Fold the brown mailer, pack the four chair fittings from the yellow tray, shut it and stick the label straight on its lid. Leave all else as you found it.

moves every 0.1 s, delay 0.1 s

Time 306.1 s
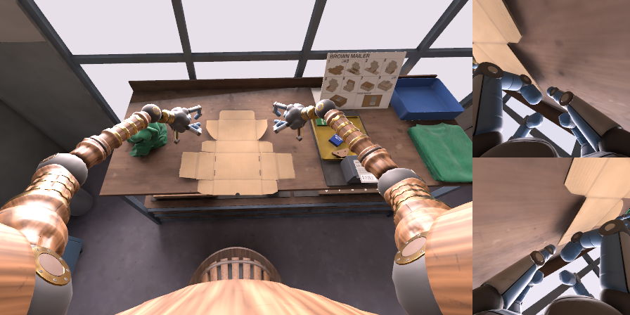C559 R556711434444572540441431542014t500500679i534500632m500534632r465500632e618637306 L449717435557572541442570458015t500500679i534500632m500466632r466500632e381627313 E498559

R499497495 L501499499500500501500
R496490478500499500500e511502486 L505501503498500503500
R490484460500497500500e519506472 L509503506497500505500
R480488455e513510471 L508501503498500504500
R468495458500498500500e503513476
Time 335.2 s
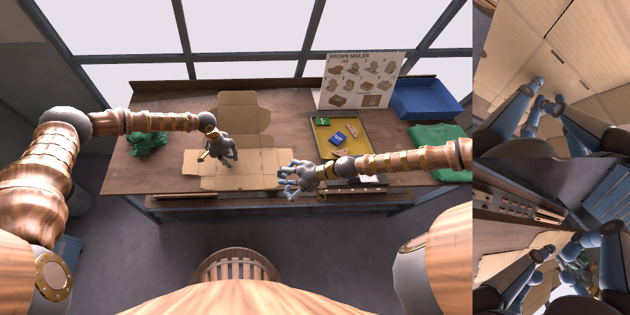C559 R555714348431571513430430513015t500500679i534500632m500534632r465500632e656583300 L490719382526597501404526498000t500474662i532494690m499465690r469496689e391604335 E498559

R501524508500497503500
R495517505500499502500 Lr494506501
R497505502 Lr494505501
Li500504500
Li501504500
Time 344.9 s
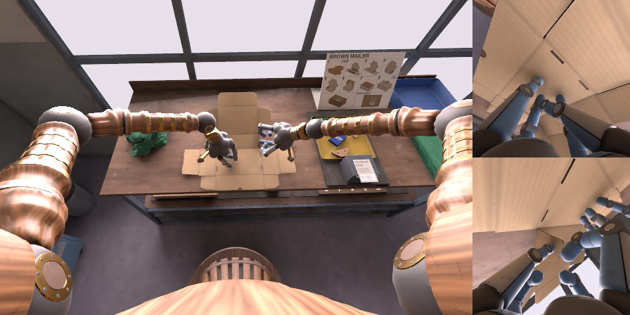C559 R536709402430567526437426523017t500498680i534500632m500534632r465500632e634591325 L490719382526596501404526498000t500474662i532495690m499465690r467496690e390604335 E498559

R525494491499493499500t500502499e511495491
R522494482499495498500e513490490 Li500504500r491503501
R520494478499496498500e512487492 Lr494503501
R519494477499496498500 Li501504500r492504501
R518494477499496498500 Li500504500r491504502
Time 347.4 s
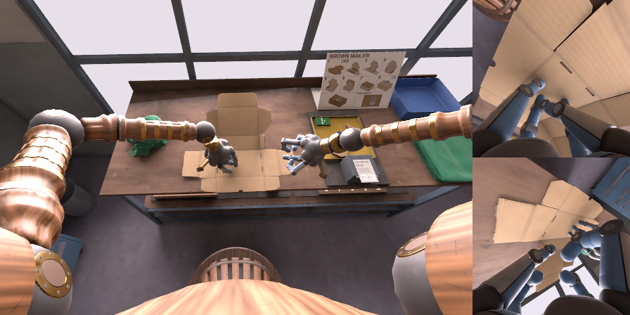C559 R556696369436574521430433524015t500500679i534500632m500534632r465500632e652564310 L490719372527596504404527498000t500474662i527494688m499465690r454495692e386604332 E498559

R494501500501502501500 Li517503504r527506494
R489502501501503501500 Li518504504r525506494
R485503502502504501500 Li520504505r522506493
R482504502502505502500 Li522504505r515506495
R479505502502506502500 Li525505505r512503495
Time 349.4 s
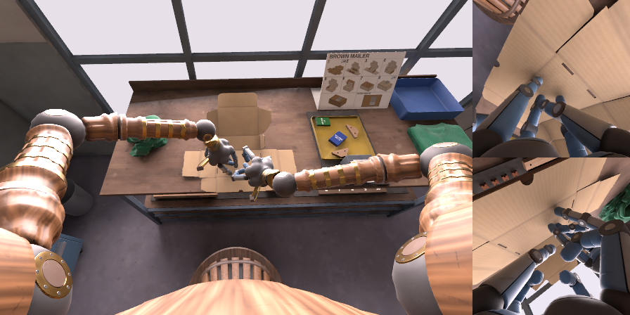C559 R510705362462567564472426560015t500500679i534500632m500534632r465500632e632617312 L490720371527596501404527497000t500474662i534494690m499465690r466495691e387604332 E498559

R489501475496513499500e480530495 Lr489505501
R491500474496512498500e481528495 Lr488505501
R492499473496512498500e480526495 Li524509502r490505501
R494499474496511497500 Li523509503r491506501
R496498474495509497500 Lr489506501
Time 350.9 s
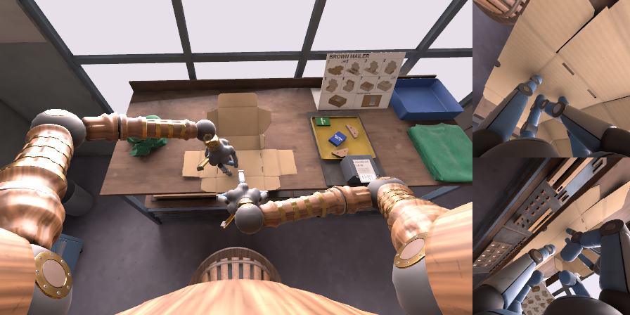C559 R506704331495580560494439579015t500500679i534500632m500534632r465500632e612644304 L491719372527596500404527498000t500474662i537495691m499465690r460497689e387604333 E498559

Li512509502r502505501
Li514509502r502505501
Li515509502r502505500
R500505500 L499504499i514509502r503505500
R500514501 L500490506r503505500
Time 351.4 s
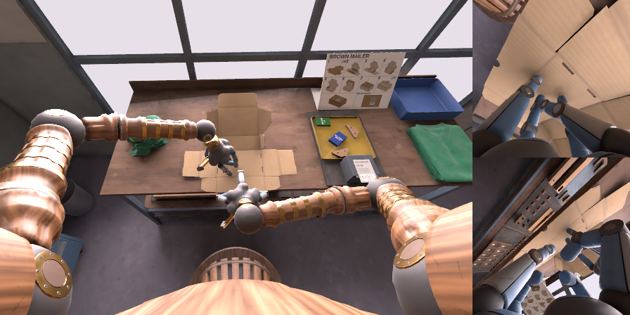C559 R506704331495580560494440579015t500500679i534500632m500534632r465500632e612644304 L491719372527596501404527498000t500474662i538495691m499465690r462497690e387604333 E498559

R500515501 L502480516i511508501r503504500
L503476526i494496499r503497500
L503480531i489492499r503495499e513488512
L504483533i491492499e516490512
L504488534i497496499e518495511
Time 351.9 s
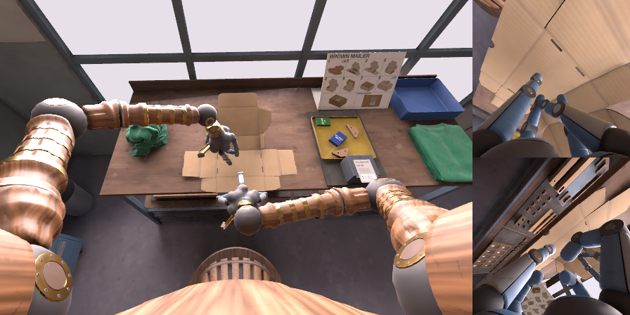C559 R506708331496580560494440579015t500500679i534500632m500534632r465500632e611645303 L492709386526597500403526498000t500474662i538496691m499465690r468497689e392598337 E498559

L504494535
L503501535
L502508534i502500500
R500505499 L502512525i502500500
R500514500 L501512511i504500501e515507503
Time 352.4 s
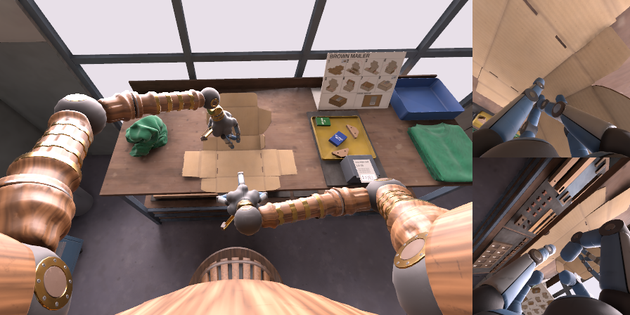C559 R506709331496580560494440579015t500500679i534500632m500534632r465500632e611645302 L493711404526597499403526498000t500474662i527495689m499465690r468497689e403601341 E498559

R500520501 L500511501i505500501
R499521501 L500510499i506500501
R500521501 L500511498i506500501
R500521501499500501500 L500511499i501500500
R500516501 L500508499
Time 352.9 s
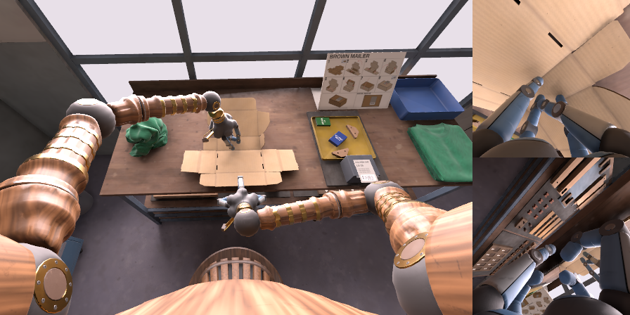C559 R506721332495580560494440580015t500500679i534500632m500534632r465500632e611646301 L494717405526597500403526498000t500474662i534495690m499465690r468497689e406604341 E498559

R500507500 L500503499
Re499498504 L499500499
hold
hold
hold
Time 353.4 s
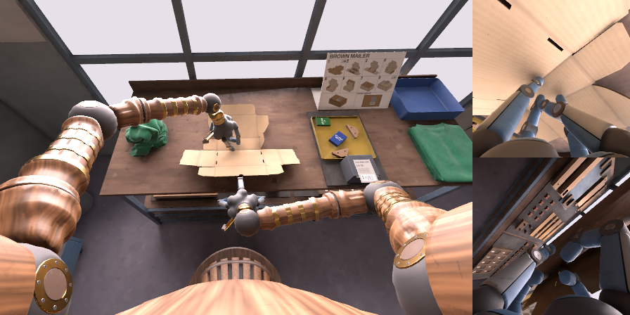C559 R506723332495580560494440580015t500500679i534500632m500534632r465500632e610646301 L494718405526597501403526498000t500474662i532495690m499465690r468497689e406605340 E498559

hold
R501500499
hold
hold
hold
R500485498 L498485494500500499500
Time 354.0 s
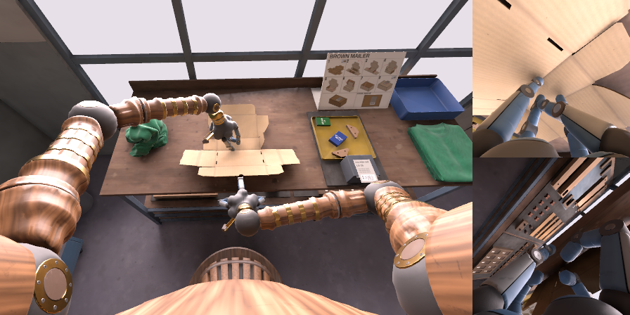C559 R506723332495580560494440580015t500500679i534500632m500534632r465500632e611646301 L494718405526597501403526498000t500474662i532495690m499465690r468497689e406605340 E498559

R500470498 L496473491500500498500e483487499
R500466500 L497480493500500498500e488490499
R499471504 L499492494
R499480517 L498491488500500497500
R499488527 L495483479500500496500
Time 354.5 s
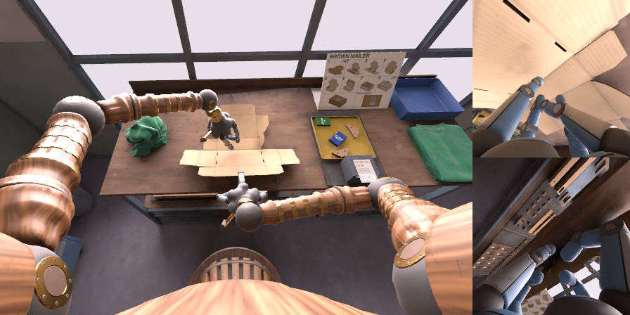C559 R506708336495580559494440580015t500500679i534500632m500534632r465500632e612643303 L492709400530596501404530498000t500474662i532495690m499465690r468497689e397600339 E498559

R499493525 L493482472500500495500
R499494518 L494487469500501494500e473499486
R499494516 L496501474
R500494515 L498513482499500497500
R501495510e500496506 L499517490
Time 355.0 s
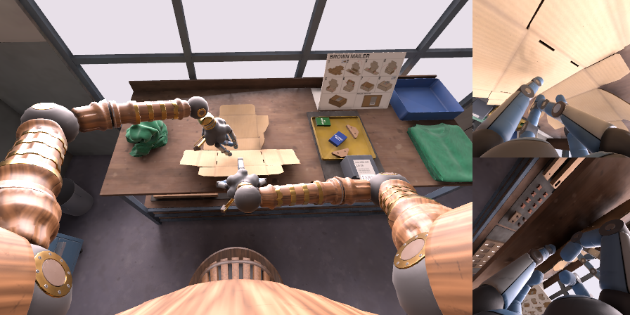C559 R506705347495580559494440580015t500500679i534500632m500534632r465500632e613641306 L490707387537593501407537498000t500474662i532495690m499465690r468497689e385601332 E498559

Re500496505 L500513497
R500501498 L500509499
R501506495 L500508498i501500500
R501509494 L500508498i502501500
R500509495t500502499 L500508499i502502500
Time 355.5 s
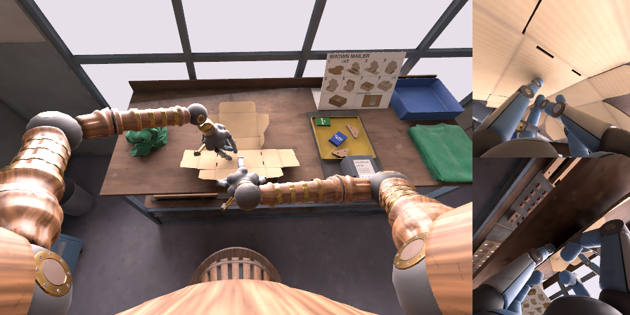C559 R506707347495580560494440580016t500498680i534500632m500534632r465500632e613641306 L490712386538593500407538498000t500474662i530493689m499465690r468497689e385605331 E498559

R500509496t500503499 L500509499i503503501
R500509496t500503498 L500509499
R500509497t500505498 L501509499i503505501
R500509498t500504498 L501510499i503505501
R500510499t500505497 L500510499i503506501
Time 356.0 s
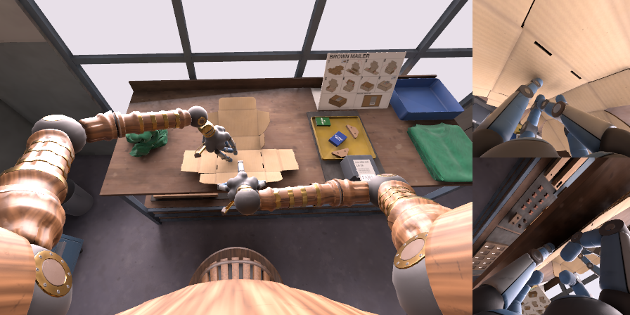C559 R506712346495580560494440580018t500496681i534500632m500534632r465500632e612643305 L490716387538593500407538497000t500474662i531492689m499465690r468497689e387608330 E498559

R500510500t500507496 L500510499e505503502
R500509500 L501511499i503507501
R500508501t500508495 L501512499
L501514499i502508500
R500498502t500509495 L500515499i502509500
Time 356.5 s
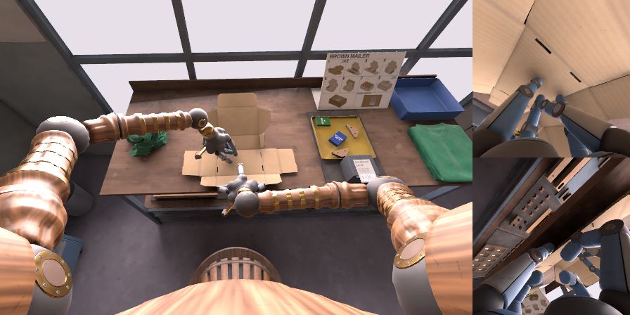C559 R506717346495580560494440580018t500496680i534500632m500534632r465500632e612644304 L490719387538592499408538497000t500474662i534492690m499465690r469496689e388609331 E498559

L500513498r502500500
Rt500510494 Li499510500
Rt500510494 Li499511500r500503501
Rt500510494 Li498512500r498503501
Rt500510494 Li498513500r496504501
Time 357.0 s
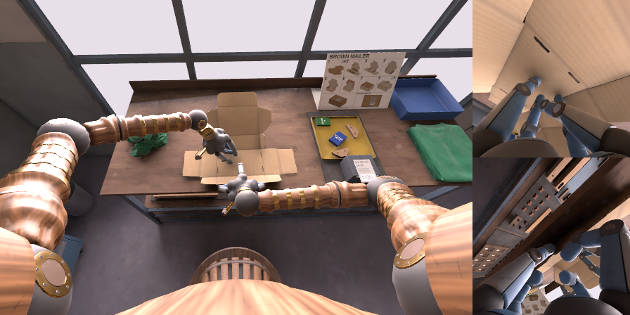C559 R506717347495580560494440580016t500499679i534500632m500534632r465500632e612643305 L490720388539592501408539497000t500474662i537491690m499465690r472494689e388610330 E498559

Lr495504501
Li497514500r494504502
Li496514500r493504502
Li495515499r493505502
R502494503 Li494515499r488505502
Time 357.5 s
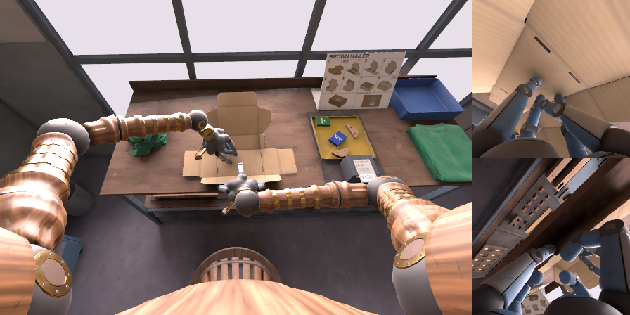C559 R506717347495580560494440580014t500500678i534500632m500534632r465500632e612643305 L490720388539592501408539497000t500474662i534492690m499465690r472495689e387610330 E498559

R503488508500498500500e505490508 Li495515499r492505502
R503486513
R502488515 Li495516499r491505502
R501490517 Li496516499
R500492518t500508496 Lr491505501
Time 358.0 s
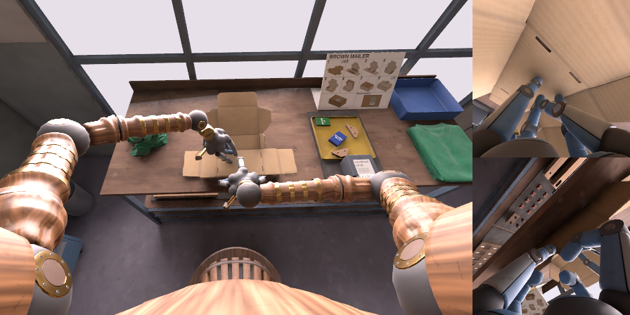C559 R506712353494580559493441580014t500501678i534500632m500534632r465500632e613640308 L490720388539592501408539497000t500474662i533493690m499465690r471496690e387610331 E498559

R500495519499500500500 Li498516499r490505501
R500497520498500499500 Li497516499r489505501
R500499520496500499500t500506496e496494510 Li497516499
R500501519496500500500t500506496e497493510 Li495516498r488505501
R500502515497500500500 Lr487505501
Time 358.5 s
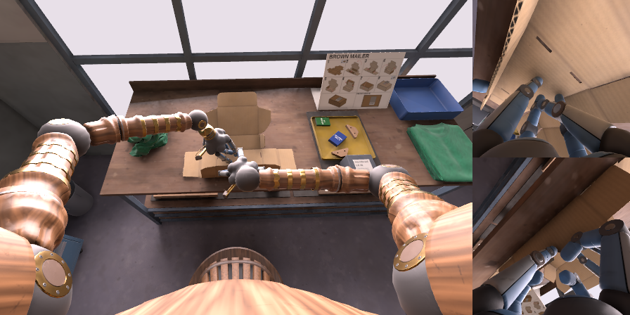C559 R506711363495583555492445583009t500505676i534500632m500534632r465500632e612637312 L490720388539592501408539497000t500474662i533494690m499465690r471496689e388610331 E498559

R500502509498500500500t500502499 Lr487505501
R500502506 Li494516498r486505501
R500503505499500500500t500499500 Lr484505501
R500503505t500500499 Li493516498r482505501
R500503505499500500500t500499501 Lr480505501
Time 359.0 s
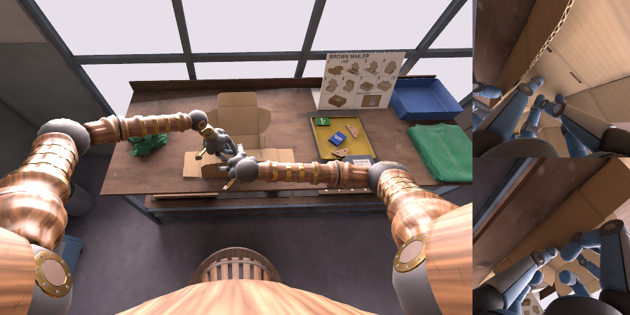C559 R506711367495585553492447585009t500505676i534500632m500534632r465500632e611637314 L490720388539592501408539497000t500474662i532496689m499465690r468496689e387610331 E498559

R501500493502500500500t500497502 Li494514498r484505500
R501496477506500500500t500496502 Lr484505501
R501499468506500501500t500497502e505507489 Li496513499
R502504467505500501500t500496502e504506489 Li496513499
R505509468503500500500t500497502e505505489 Li497513499r488505503
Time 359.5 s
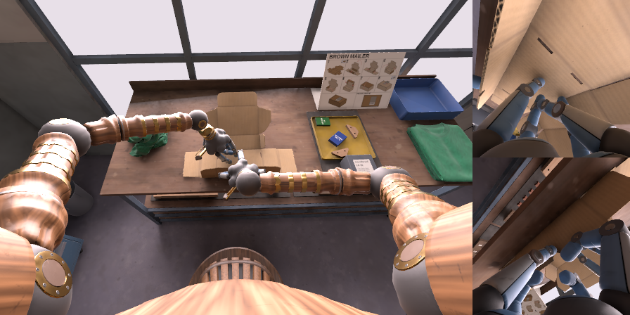C559 R507711356494580559493441580013t500502678i534500632m500534632r465500632e613639309 L490720387539592499408539497000t500474662i529496689m499465690r463497687e388610331 E498559

R507512469501499500500t500497501 Li499513500r489505504
R511512471500497500500t500499500 Li500512500r490505504
R514509473500496500500
R511506482499497499500t500501500 Li500512500r489505504
R505502493 Lr489505504
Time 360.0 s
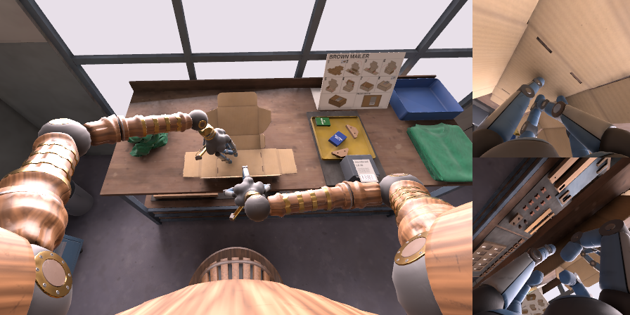C559 R512716341491580560489440579015t500499679i534500632m500534632r465500632e619638304 L490720388539592500408539497000t500474662i530496689m499465690r466496688e388610331 E498559

Lr490505503
R499500500500500500500 Li501511500r491505503
R499500500 Li501511500r490505503
Li502511500
R502497499500494500500 Lr487505503
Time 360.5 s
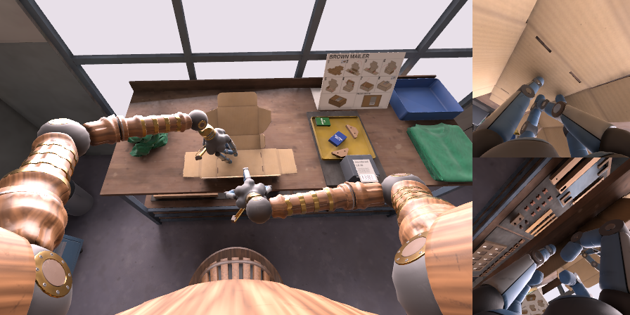C559 R512716341491580559488440579014t500500679i534500632m500534632r465500632e620638304 L490720388539592501408539497000t500474662i532496690m499465690r469496690e387610331 E498559

R504494498501487501500e517474514 Li501510499r488505502
R506492498502483501500 Lr490505502
R506491497502482501500 Li501510500r493506501
R507492497501482501500 Lr485506502
R507493498501482501500 Li501510501r484506502
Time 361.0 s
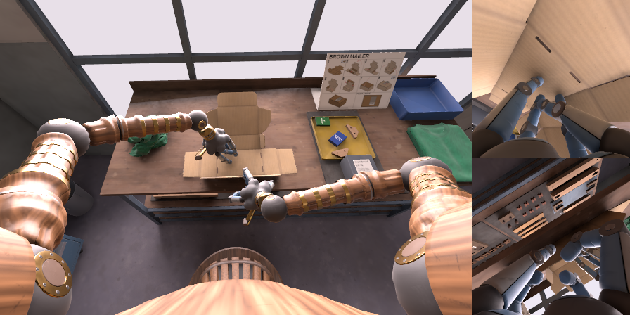C559 R514712339473578556467437570014t500500679i534500632m500534632r465500632e630622311 L490720388539592501408539497000t500474662i533496689m499465690r469496690e387610331 E498559

R509493500501482501500 Li498510500
R512494501501482501500 Li499509500
R515495502501482502500e521461502
R518497503500482502500e526466491 Lr487506502
R522498504500482501500e526470485 Li500509500
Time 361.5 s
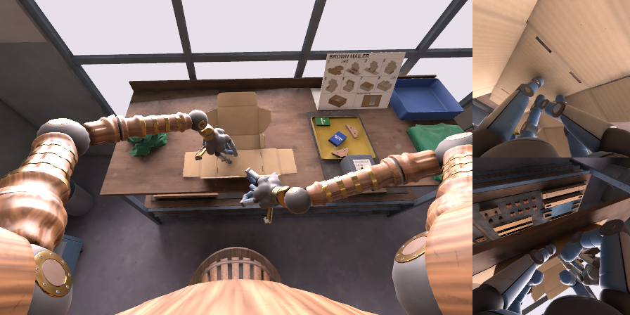C559 R521709340454576546446435554014t500500679i534500632m500534632r465500632e642602313 L490720388539592501408539497000t500474662i532496689m499465690r468496689e387610331 E498559

R524498506501482501500e524469486 Lr489506502
R525499507501482502500e519469490
R525499507500482502500e514470494 Li501508500r489506503
R527500508500482502500e511470497
R528500509501483502500e507472500
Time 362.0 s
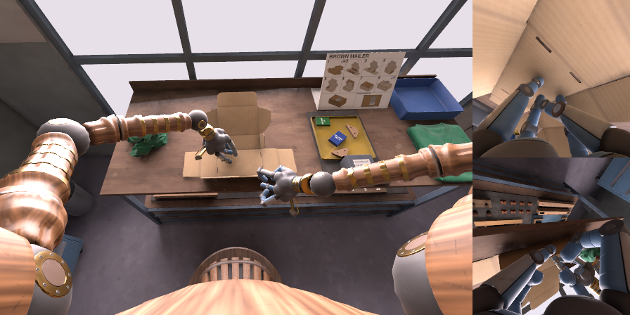C559 R534708342439574529433433532014t500500679i534500632m500534632r465500632e651586307 L490720388539592501408539497000t500474662i532496689m499465690r468496689e387610331 E498559

R523501506500487501500e504482500 Lr486507503
R515502504500493500500e503494497
R510503503500496500500e502499497 Li500507500r485507503
R509503502500497501500e501498499 Li500507500r489507502
R508502503500498501500e500498500 Li499507500
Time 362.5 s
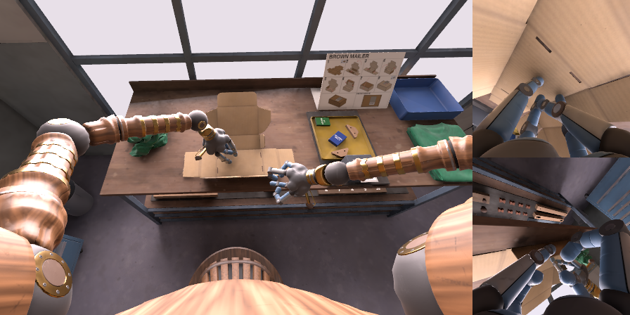C559 R543710344434573520431431522014t500500679i534500632m500534632r465500632e653581305 L490720388539592501408539498000t500474662i532496689m499465690r469496690e387610331 E498559

R505501502e499498502 Lr486507502
Re499500501 Lr488507502
Li500507501r490507501
Lr493507501
Lr483507502
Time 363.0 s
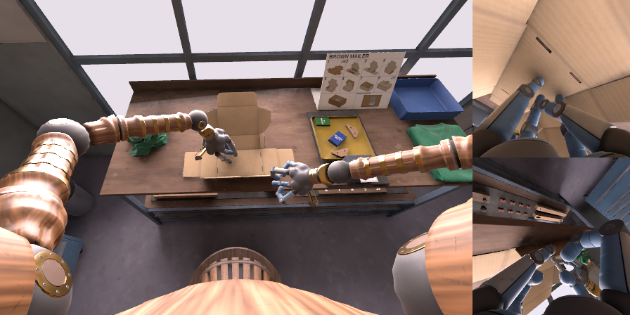C559 R544710345434573519431431521014t500500679i534500632m500534632r465500632e654581305 L490720388539592501408539498000t500474662i530495690m499465690r470496690e387610331 E498559

Li497506499
Li502506500r481508502
Li496506499r481508502
Li501506500r482508501
Li504506501r481508501
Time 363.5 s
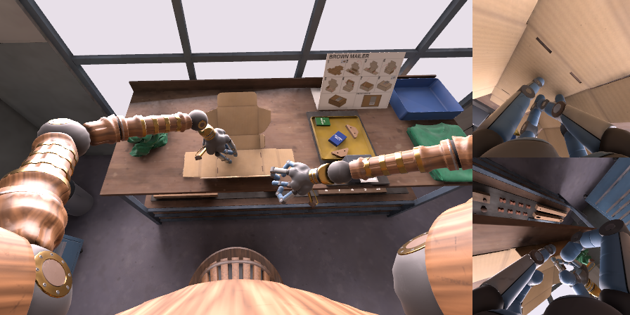C559 R544710345434573519431431521014t500500679i534500632m500534632r465500632e654581305 L490720388539592501408539498000t500474662i531495690m499465690r469496690e387610331 E498559

Li502506500
R499500500 Li504506500r485508501
Lr485508501
Lr486508502
Li502505500
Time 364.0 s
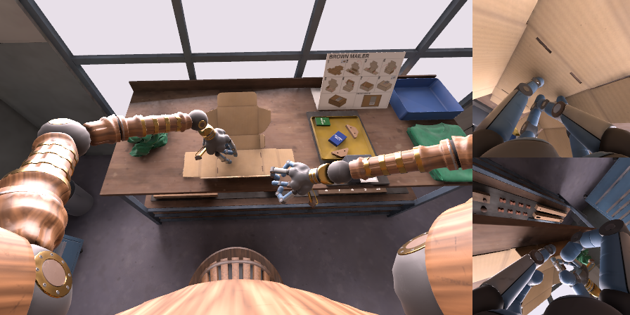C559 R544710345434573519431431521014t500500679i534500632m500534632r465500632e654581305 L490720387539592500408539498000t500474662i531495689m499465690r464496687e387610331 E498559

Li501505500
Li501505501r488508504
R499500499500501500500 Li503505501
Li502505501r489509504
Li501505501r489509503
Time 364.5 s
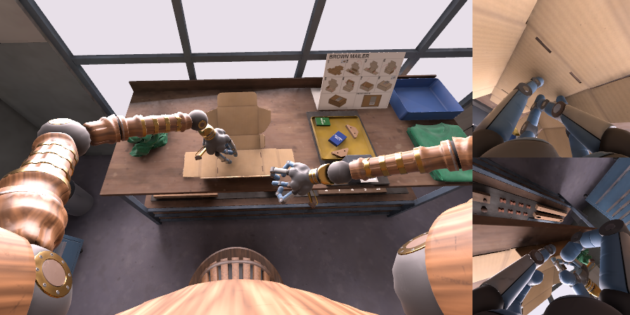C559 R544710344434573520431431522014t500500679i534500632m500534632r465500632e654581304 L490720388539592501408539498000t500474662i532495689m499465690r466496688e387610331 E498559

Lr488509503
Lr490509503
Li504505501r491509503
Re500501500 Lr489509503
R500500500
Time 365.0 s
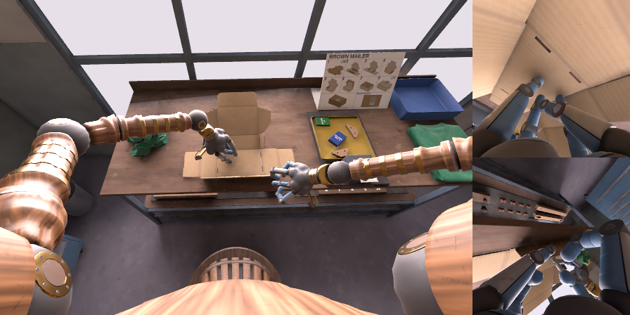C559 R544710344434573520431431522014t500500679i534500632m500534632r465500632e654581304 L490720388539592501408539498000t500474662i532495689m499465690r469496690e387610331 E498559

Re500500500 Li503504501
Re500500500 Lr487509502
Re500501500 Lr486509502
Re500501500
Re500502499 Lr486510502
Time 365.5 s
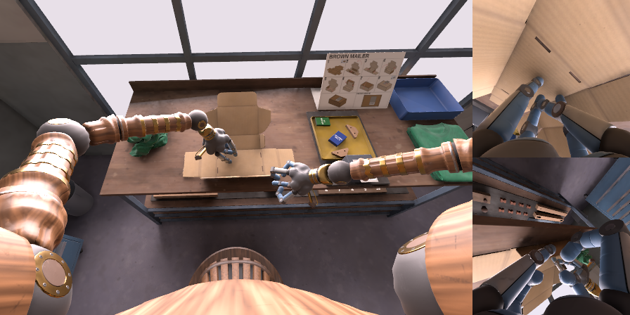C559 R544710345434573520431431522014t500500679i534500632m500534632r465500632e655582303 L490720388539592501408539498000t500474662i532495690m499465690r468496689e387610331 E498559

hold
Re499501501
Re500501500 Lr488510503
Re500502499 Lr489510503
Re500502499
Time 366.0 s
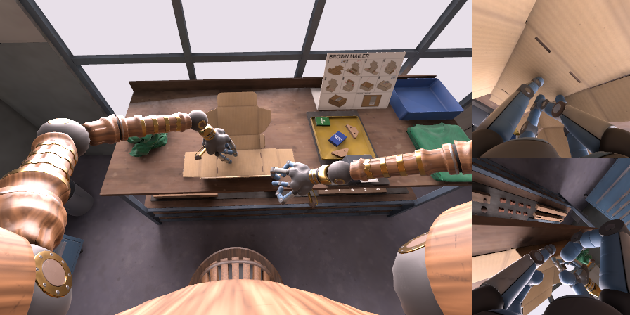C559 R544710344434573520431431522014t500500679i534500632m500534632r465500632e655583302 L490720388539592501408539498000t500474662i532495690m499465690r469496690e387610331 E498559

Re501502498 Lr486510502
Re501504497 Lr484510502
Re502506494 Lr485510502
Re502507493 Li505504501
Re503508491
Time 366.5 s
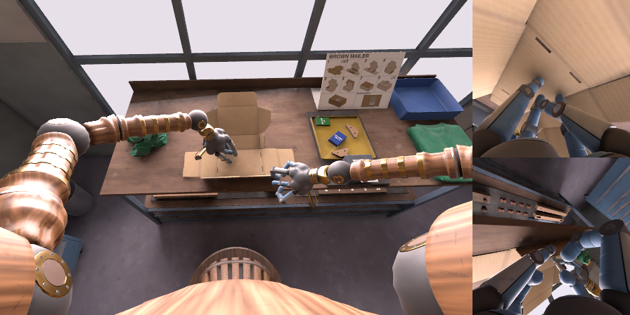C559 R544710345434573520431431522014t500500679i534500632m500534632r465500632e656585299 L490720388539592501408539498000t500474662i531495689m499465690r469496690e387610331 E498559

Re504511487 Lr484511502
Re504514484
Re504516482
Re504519479 Li505503501r483511502
Re503521477
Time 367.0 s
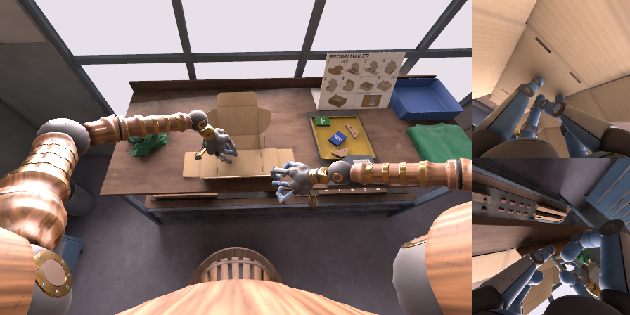C559 R544710344434573519431431522014t500500679i534500632m500534632r465500632e659594288 L490720388539592501408539498000t500474662i531495689m499465690r469496690e387610331 E498559

Re502522475
Re500523476 Lr482511502
Re499523476 Li506503502r482511501
Re497524476 Lr482511501
Re496524476 Lr481511501
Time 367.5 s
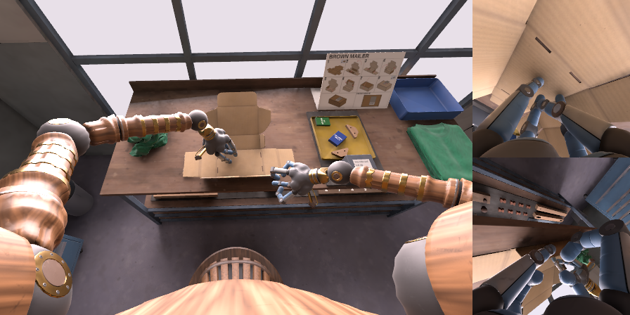C559 R544710345434573519431431522014t500500679i534500632m500534632r465500632e660606274 L490720388539592501408539498000t500474662i530495690m499465690r469496690e387610331 E498559

Re494525476 Li504503501r481511501
Re493524477 Li502503500r480511500
R508502502500498500500e493521478 Li501503500r478511501
R522506505500496501500e497510486 Li503503500r477511501
R530509507501494501500e500502493 Li509503501r481511501
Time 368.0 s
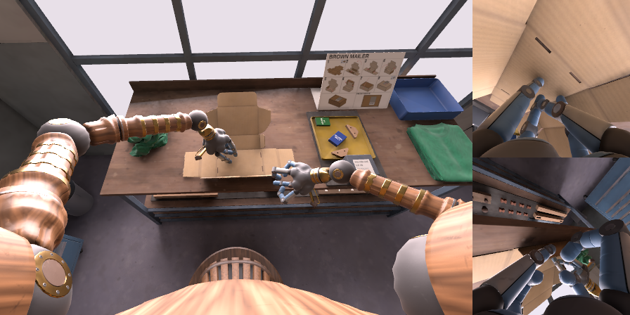C559 R549711346433572518431431519014t500500679i534500632m500534632r465500632e657617262 L490720388539592501408539498000t500474662i530495689m499465690r465496688e387610331 E498559

R532511508501493501500e499502496 Lr483511502
R521515509501493502500e494510501 Lr484511502
R504522509500493503500 Li509503502r486511503
R494520507500495502500
R496509503 Lr486511504
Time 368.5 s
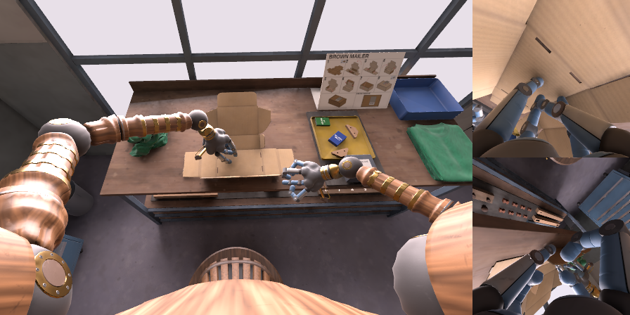C559 R557720350428569510432427510014t500500679i534500632m500534632r465500632e653624263 L489720388538592500408538498000t500474662i532495689m499465690r464496687e387610331 E498559

Lr487511504
R500500499 Li508503502
hold
R494498504 Lr479512503
R485496509 Li507503502r480512503
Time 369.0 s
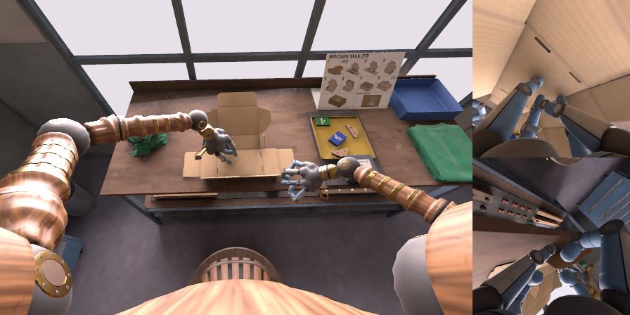C559 R556721351428569510432428510014t500500679i534500632m500534632r465500632e652624264 L489720388538592501408538498000t500474662i532495689m499465690r466496689e387610331 E498559

R482494513 Li506503502r481512503
R485492516 Li505503502
R491491518e497497520 Li506503502r482512503
R496491519 Li507503502
R498491522t500499500 Li508503502r483512503
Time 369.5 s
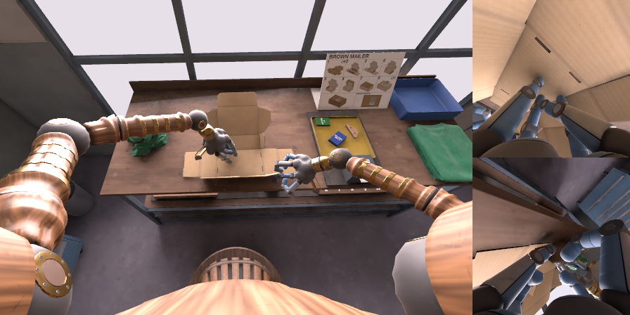C559 R550717358428569509431428510014t500500679i534500632m500534632r465500632e651624272 L490720388538592501408539498000t500474662i531495690m499465690r466496689e387610331 E498559

R496493522 Li510503502r484512503
R490493520 Li509503502r485512503
R486494518t500501499 Lr487512503
R481496514e492499521 Lr490512502
R478497510 Lr488512502
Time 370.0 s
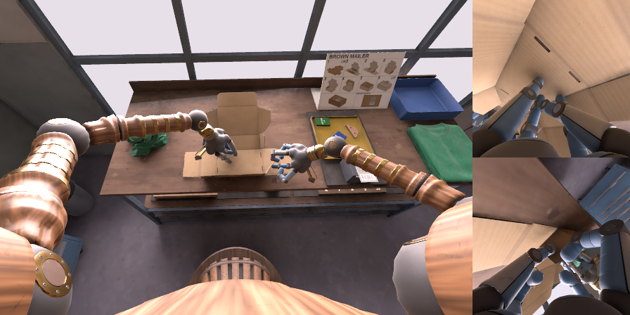C559 R544713370428569509432428510015t500499679i534500632m500534632r465500632e647623283 L489720388538592502408538498000t500474662i532495690m499465690r469496690e387610331 E498559

R477499506501498500500t500502499 Li509503501
R476501503501496500500 Li507503501r487512502
R475504501500494500500 Li509503501
R476506499500493500500t500501500e485505521 Li510503501
R478507495500492500500 Lr487512502
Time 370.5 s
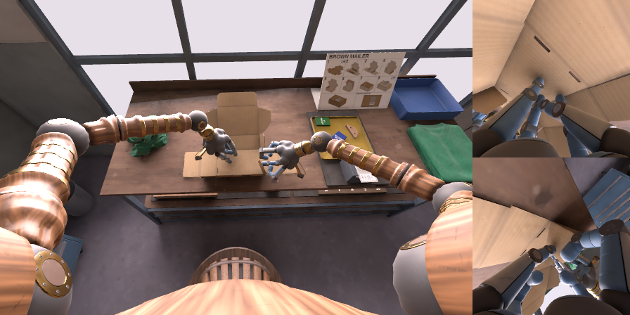C559 R531715371428569503431428503013t500501678i534499632m500534632r465500632e640625293 L490720388538592502408539498000t500474662i531495690m499465690r468496689e387610330 E498559

R479507490500492500500t500499501i500501500 Li511503501
R483506490500494500500 Li511503501
R491504492500497499500i500501501 Li511503500r486512503
R496502495500498499500i500501501
R497502496 Li513503500
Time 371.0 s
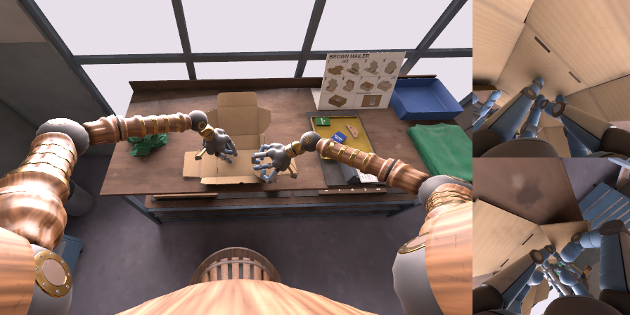C559 R525717367428569495431428496014t500500679i534500632m500534632r465500632e637627297 L490720388539592502408539498000t500474662i533495689m499465690r468496690e387610330 E498559

R496502496500499500500 Li509503499
R496502496 Li509503500
R503499502501502500500
R513493511501506500500e507495495 Li505503501
R523490514500510500500e512492491 Li504503502
